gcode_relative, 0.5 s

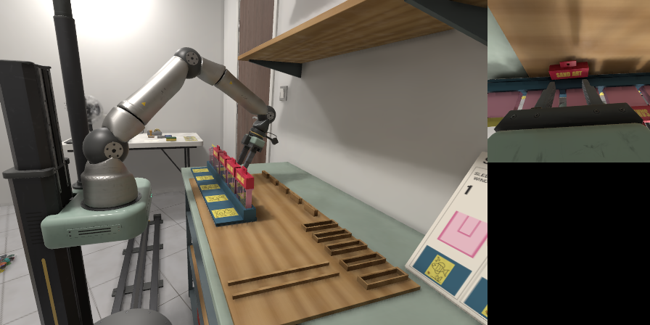R 503 166 96, -44 -5 -90, 10 -99 0, 53. Base. Camera 221 -783 364, 28 93 -26, 96 -28 3

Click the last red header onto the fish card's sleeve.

G91 G1 X1.8 Y-1.3 Z-30.7 A-0.3 B3.1 C0.0 S52.8
